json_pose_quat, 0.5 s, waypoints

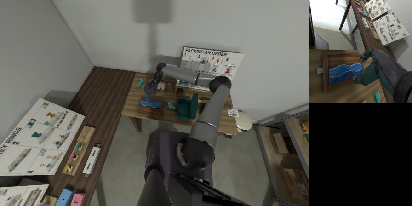R 433 267 935, 1 0 -100, -78 62 -1, 56, tips 15 11 125, 24 82 126, 6 82 125, -10 40 66, -21 39 59. Base. Camera 7 166 1634, 47 8 -88, 18 -98 0
{"arm": {"position": [0.433, 0.267, 0.935], "rotation": [0.003, -0.433, 0.901, -0.004], "gripper": 0.056, "thumb": [0.015, 0.011, 0.125], "index": [0.024, 0.082, 0.126], "middle": [0.006, 0.082, 0.125], "ring": [-0.010, 0.040, 0.066], "little": [-0.021, 0.039, 0.059]}, "base": [0.000, 0.000, 0.000]}

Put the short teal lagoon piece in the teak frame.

{"arm": {"position": [0.441, 0.231, 0.953], "rotation": [-0.007, -0.083, 0.993, 0.087], "thumb": [0.015, 0.011, 0.124], "index": [0.024, 0.083, 0.126], "ring": [-0.010, 0.040, 0.065]}}
